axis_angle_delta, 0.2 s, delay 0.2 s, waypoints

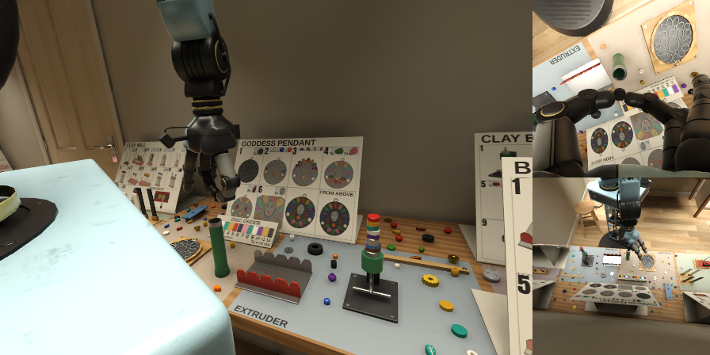R 383 318 966, 0 4 -100, 5 100 4, 12, tips 0 -21 158, 30 111 168, 0 14 160, -30 110 167. Camera 153 -163 1141, 59 77 -26, 78 -62 -8

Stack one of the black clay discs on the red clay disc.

position: 5.5 -10.3 1.9; rotation: -0.02 -0.01 -1.00 23.1; gripper: 0.0; thumb: 0.0 0.1 -0.1; index: 0.0 0.0 0.0; middle: 0.0 -0.3 -0.1; ring: 0.0 0.1 0.0
